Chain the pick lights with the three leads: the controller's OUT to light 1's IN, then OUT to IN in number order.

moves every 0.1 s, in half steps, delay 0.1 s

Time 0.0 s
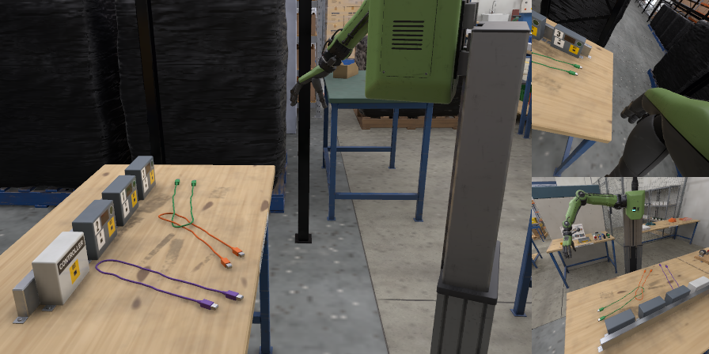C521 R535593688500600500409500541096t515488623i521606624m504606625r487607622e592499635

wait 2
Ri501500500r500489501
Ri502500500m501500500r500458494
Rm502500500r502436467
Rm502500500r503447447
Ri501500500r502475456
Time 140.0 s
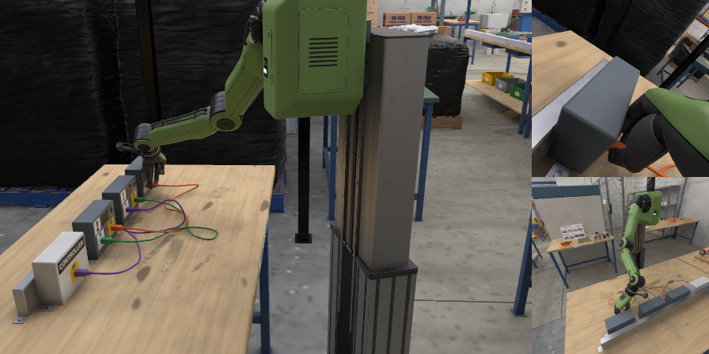C521 R400650645493600503505497600012t515532625i524559626m507559626r490543556e470579598

R502500500500502500500t501497500i500504500m500504500
R504500501500504502500t501494500i500507500m500507500r500499502
R508500499499512504500t500496500i500505500m500505500r500499505
R514502498501520508500t499507500i499494500m500494500r500498510
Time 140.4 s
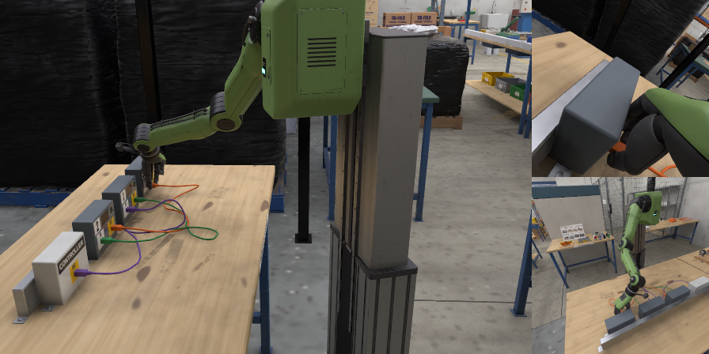C521 R400650645492600504507497600020t516529625i524564626m507564626r490543556e470579598

R515502496500526510500t499508500i499494500m500494500
R514502498501526508500i499494500m500494500
R506500499499516504500t500504499i500493499m500494499
R502500498t500501499i500498499
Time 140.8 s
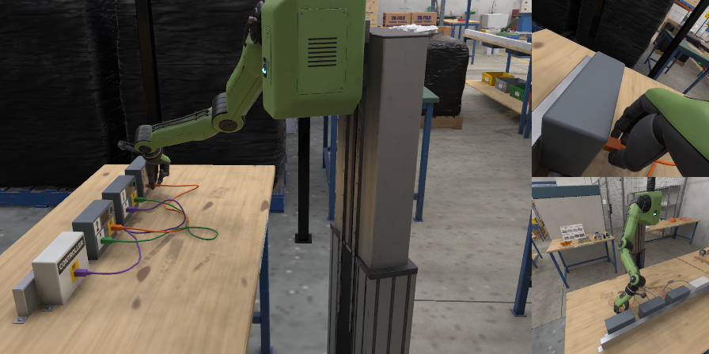C521 R403651645486599506525498597012t515533625i524560626m507560626r490541566e471580598

R502498498500500500500t500507498i500497499m499497499
R500498498t502519494i498494498m499495497r500500498
Rt503529489i498488496m499491495r500500497
Rt503530487i497486494m499487493
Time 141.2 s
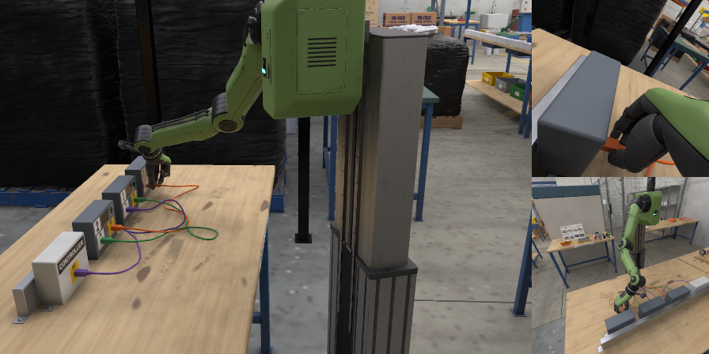C521 R403650645486599506526498597010t515534625i524559626m506558625r490541565e471580598

R494498499r500500497
R488498498498500502500i497486494r500500497
R482498497497500504500t504529488
R478496497497498504500r500500497
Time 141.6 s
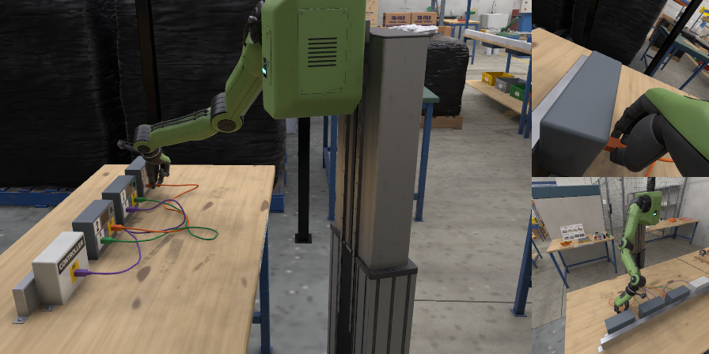C521 R403650645486599505526499596008t513535624i523559625m506558625r490541561e470579597

R472496496497498504500
R468496495497498506500
R465494492497498506500r500501497
R461492490497496508500
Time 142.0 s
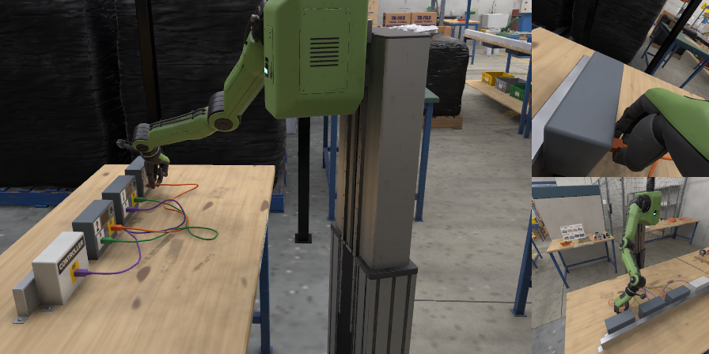C521 R401650645486599503527501596007t510537623i523559625m506560626r490541559e467579596

R457492487
R454492487496496510500r500501499
R452492486
hold
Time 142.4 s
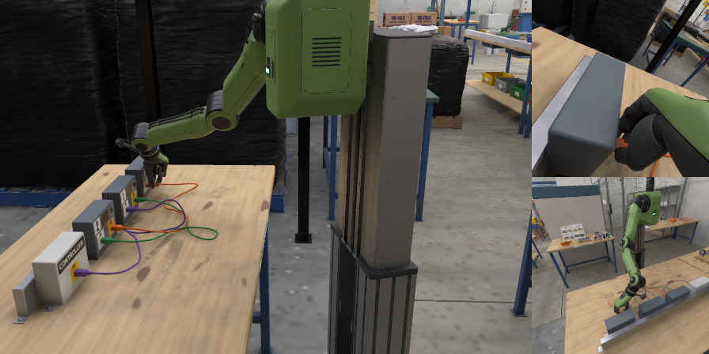C521 R401650645485599502527502596007t508539623i523560625m505562626r490542556e466578596

R454492487499494508500
hold
hold
R451490488
R450490486
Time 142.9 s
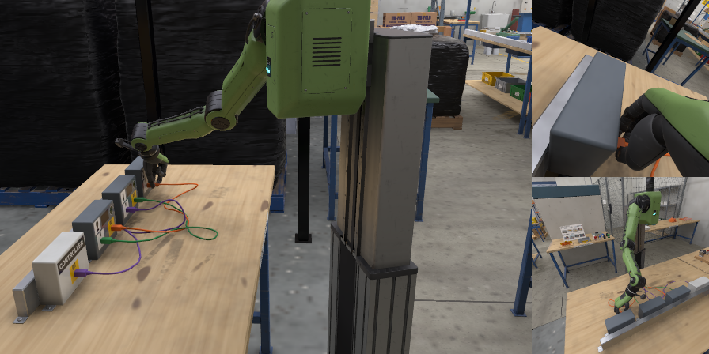C521 R400650645485599502527502596007t508539623i523561626m505563626r490542556e466578595

R450490484
R450490482
hold
R450488486
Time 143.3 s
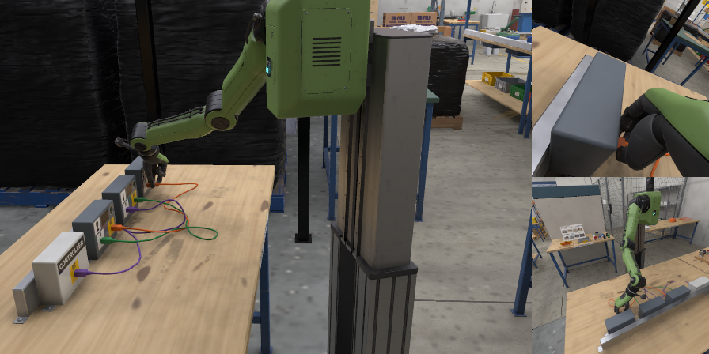C521 R400650645485599502528502596007t508540623i524561626m504563626r490542556e466578595

R451488490
R451488492
R451492492
hold
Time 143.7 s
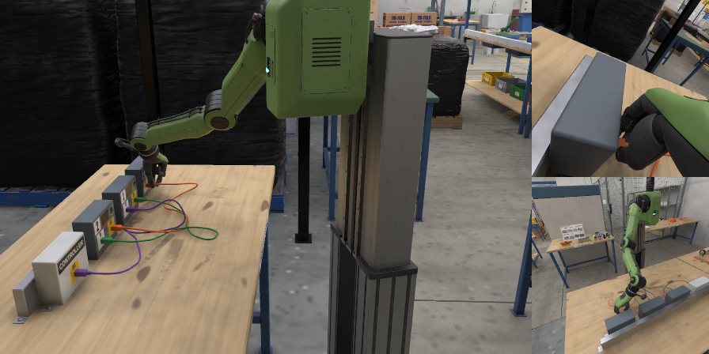C521 R400650645485599502528502596007t507540623i524561626m504563626r490542556e465578595

R451492488
hold
R451490488
hold
hold
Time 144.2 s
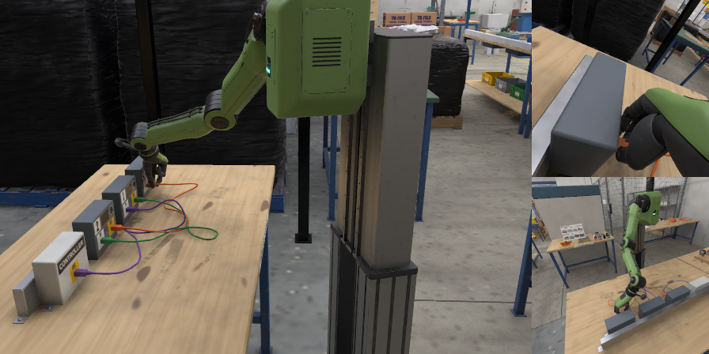C521 R400650645485599502528502596007t507540623i524561626m504563626r490542556e465578595

R461492490501494506500t505512496i499491498m501490497
R473494492501494504500t501500500i500499500m500499500
R484498497504496503500t500498500i500501500m500501500
R496502501504496503500t500497500i500502499m500502499
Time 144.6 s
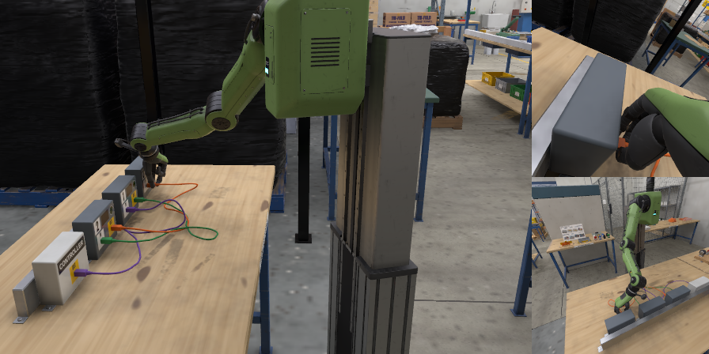C521 R400650645486599503527501596009t507539623i524563626m503565627r490542556e466578596

R500504502t500496500i499503499m501503499
R500502502500498500500t502491500i499506499m501505499r500499502
R506502503500500500500t505491501i500505500m501504499r500499505
R512500502502500498500t508503502i500495500m503495500r500498510
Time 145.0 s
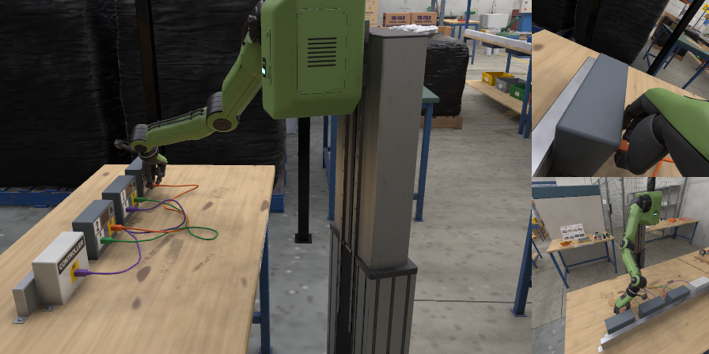C521 R400650645485599504525500597020t508533623i523567625m504569626r490542557e468579596

R514500498502500498500t506503501i501495500m502495500
R512498498i500494500
Rt501500500i500494500m500494500
R502500500500500500500
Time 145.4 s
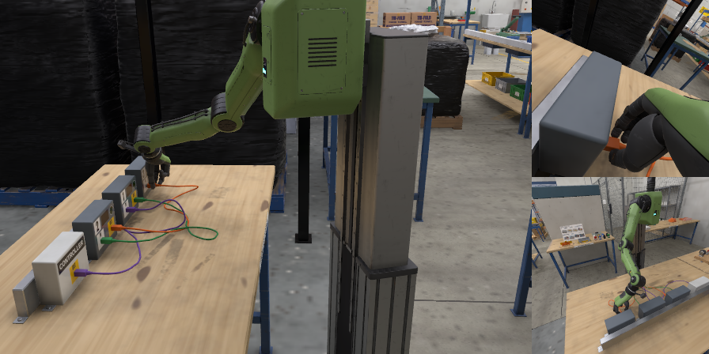C521 R403650645486599506526498597015t515533624i524563626m506565626r490540566e471580598

R498500498i500494500m500494500
Ri500499499m500494499
R499498496m500494499
Rt500503499i500497499m500499499
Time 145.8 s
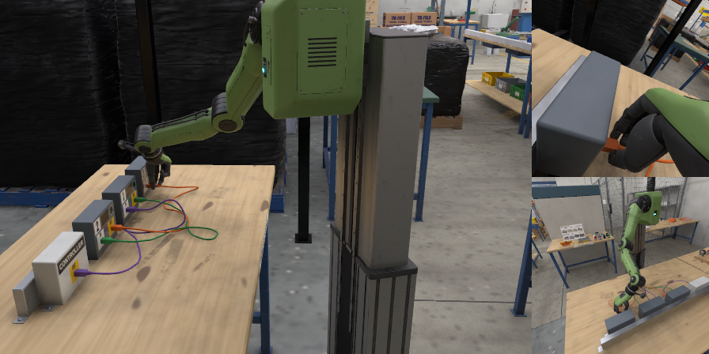C521 R403650645486599506526498597012t515532625i524559625m506558626r490540566e471580598

R492498497t501513496i499492498m500495497r500500498
R484498497498498502500t503524491i498487496m499491495r500500497
R480498497t504530488i497484494m499487494
R479496495497498504500r500500497
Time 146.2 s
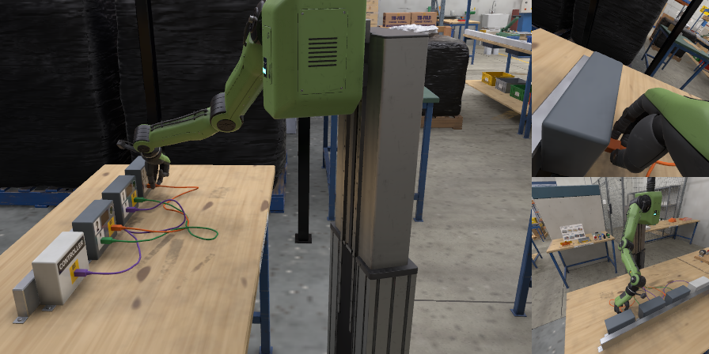C521 R402650645486599505526499597008t512534624i525558626m506558625r490540564e470579597

R473496494r500500497
R467496493497498506500i496484494
R463494492497498508500r500500497
R457492489497496508500
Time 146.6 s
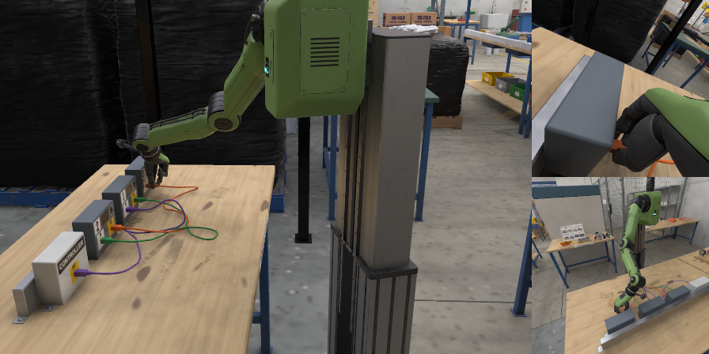C521 R401650645486599503526501596007t510536624i525558626m505559625r490540561e468579596

R452492486497496508500m500486493r500501497
R452492486496496510500
R452492484
R452492482r500501498
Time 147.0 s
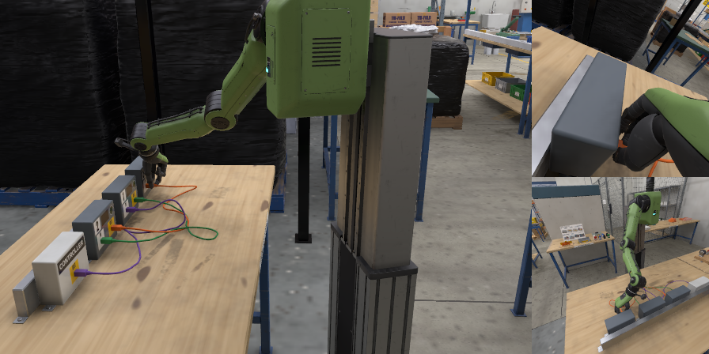C521 R400650645485599502527503596007t510537624i525559626m505560625r490541558e466578595

R452490484
R454490487
R453490491r500501499
R454490495
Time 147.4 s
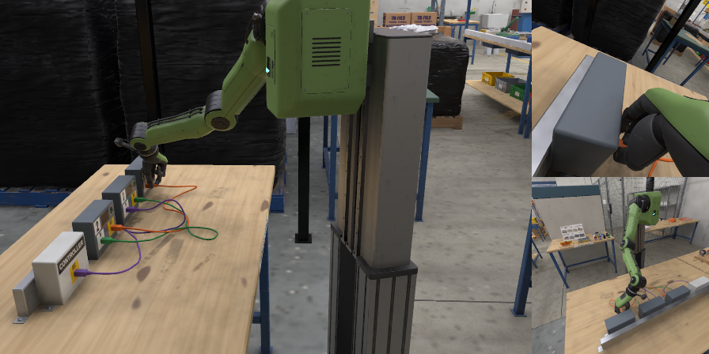C521 R400650644485599502527502596007t510538623i525560627m505561625r490542556e465578595

R452492494
R453494492
R453494491
R453492489
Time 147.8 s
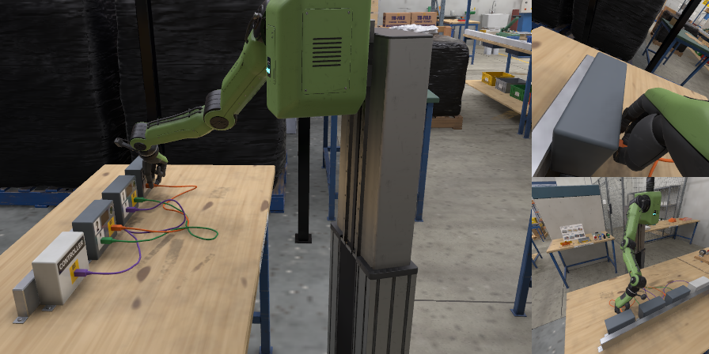C521 R400650644485599502527503596007t510538623i525560627m504561625r490543556e465578595

R453492491
hold
hold
R465494492501494506500
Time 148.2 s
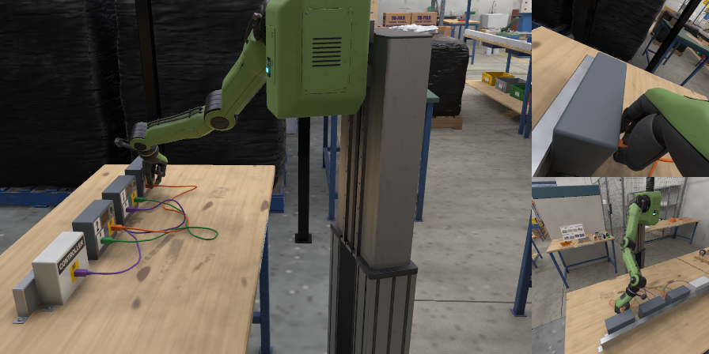C521 R400650644485599502527502596007t510538623i525560627m504561625r490543556e465578595

R479496495503496505500
R490500500504496503500
R498502502504496501500
R500502502
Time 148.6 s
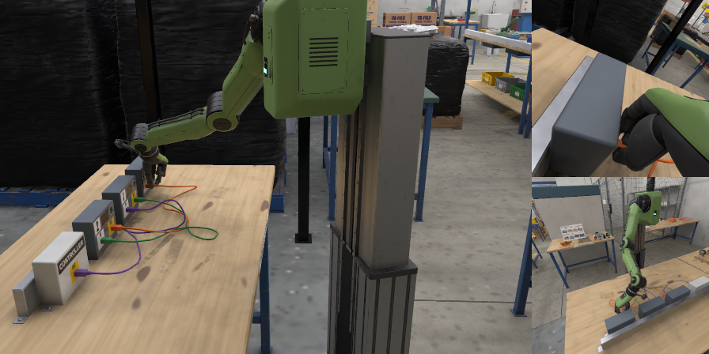C521 R401650645486599504526500597007t511537624i525559626m506559625r490543556e468579596

R502502502502500500500t505520492i497487495m500489495
R500502502t501507498i499496499m500496499
Rt499500500i500501500m499501500
R498500502t499499500i500503500m499503500
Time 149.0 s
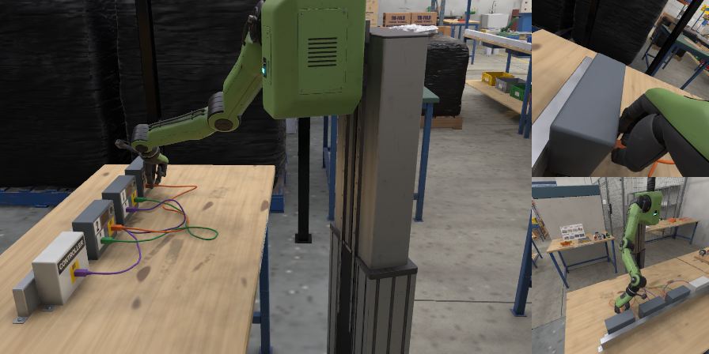C521 R401650645486599505526499597009t512535624i525559626m506559625r490543556e469579597

R500498502t500498500i500504500m500504500
R504486501502500498500t500497499i500505500m500505500
R510472500506502499500t502489499i499511499m500511500r500498504
R521456495511502496500t504489499i499508499m500508500r500497506
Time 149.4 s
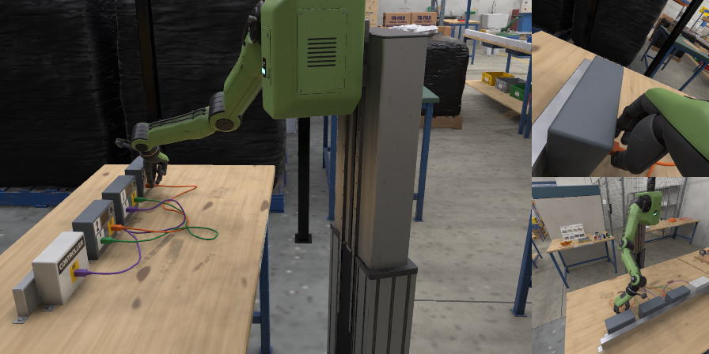C521 R402647645486599507526497596020t511530624i525566626m506565625r490542556e471579598

R536448492513504492500t503492500r500498508
R550444492516504490500t502498501m501501500
R562444492518504489500r500500504
R568444491518506487500i500499500
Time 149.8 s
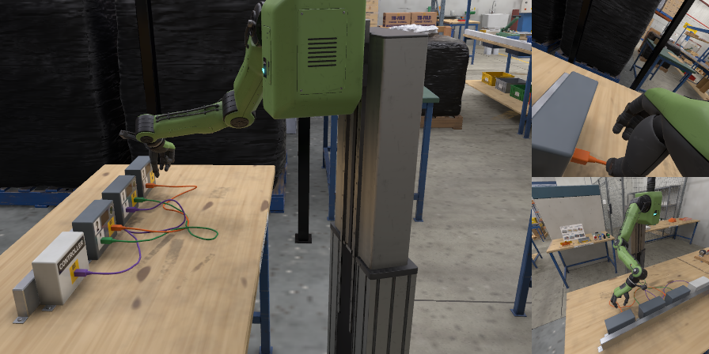C521 R412635644493598519528484595033t514522624i524571625m506571625r490540564e482578606

R570444491520506489500r500500502
R568446493520504489500
R560454493518502489500
R535474495
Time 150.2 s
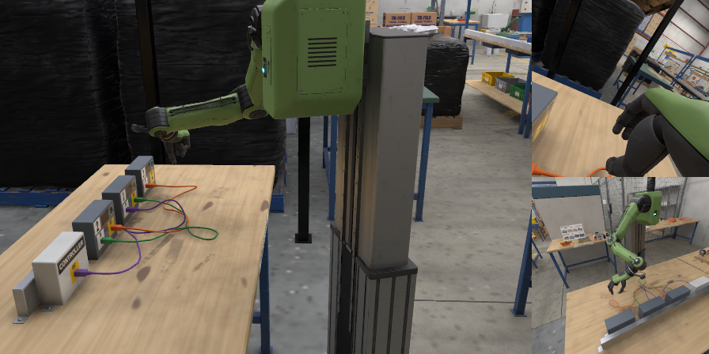C521 R425625643500595531529470591032t514523625i524570625m506571625r490540566e490574612

R512492500
R500500502500502498500
hold
hold
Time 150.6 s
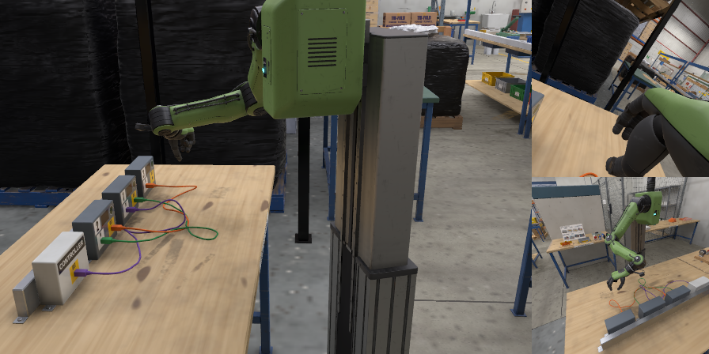C521 R428623643502594534529467590032t514523625i524570625m506571625r490540566e492572614

hold
hold
hold
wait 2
R500498498
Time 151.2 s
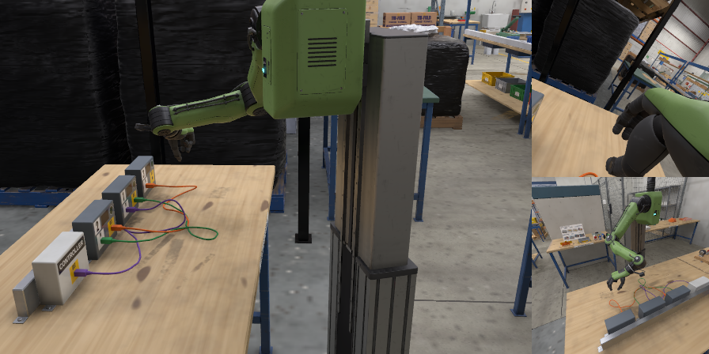C521 R428623643503594534529467590032t514523625i524570625m506571625r490540566e492573614

hold
hold
hold
hold
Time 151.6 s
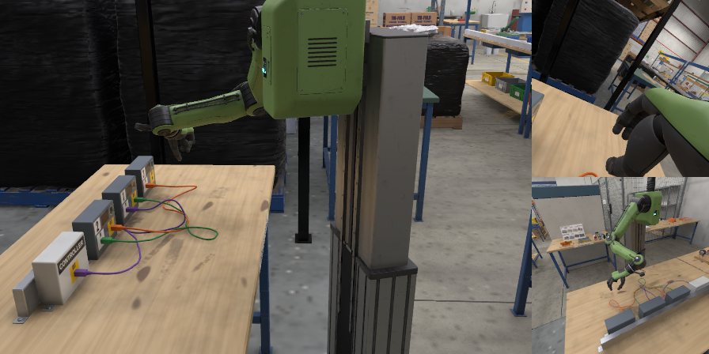C521 R428623643503594534529467590032t514523625i524570625m506571625r490540566e492573614

hold
hold
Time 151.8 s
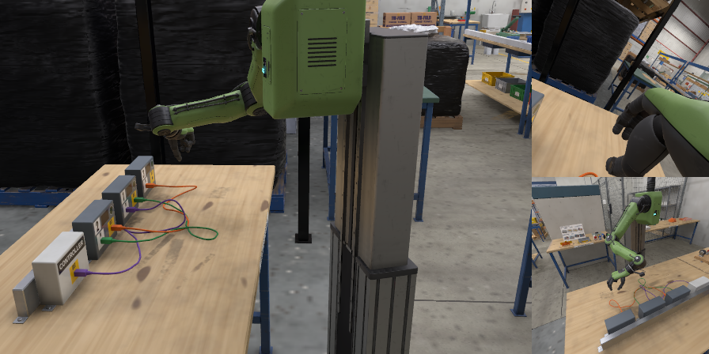C521 R428623643503594534529467590032t514523625i524570625m506571625r490540566e492573614

hold
R500500500
done
